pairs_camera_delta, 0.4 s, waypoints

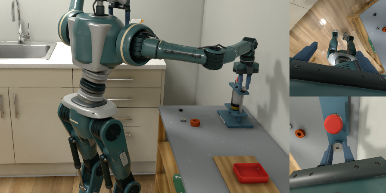R 475 -47 1860, -3 94 35, 98 -4 20, 27. L -132 -381 1986, -3 93 36, 72 27 -64, 110. Base. Camera 1626, 4 -93 -36

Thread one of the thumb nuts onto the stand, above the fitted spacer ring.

R: position x=+0 y=+1 z=+0 rotation rx=-1.3 ry=+33.8 rz=+12.8 grip=-27 | L: position x=+0 y=+0 z=+0 | base forward=+0 left=+0 turn_left=+0.0
